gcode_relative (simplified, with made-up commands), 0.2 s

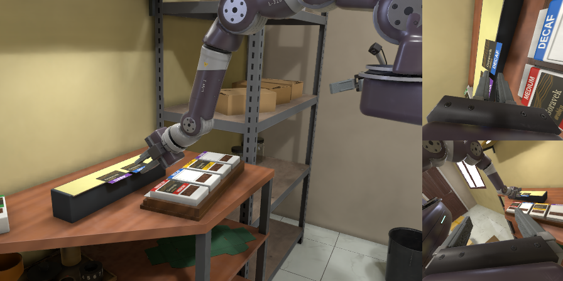R 280 -19 328, 22 96 -14, 95 -25 -21, 94. L 592 430 102, 71 30 -64, -58 -26 -77, 18. Camera -241 851 439, 75 -60 -28, -61 -79 3

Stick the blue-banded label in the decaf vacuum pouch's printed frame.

T2 G91 G1 X11.9 Y4.3 Z-12.9 A0.2 B0.5 C-0.5 S18.2
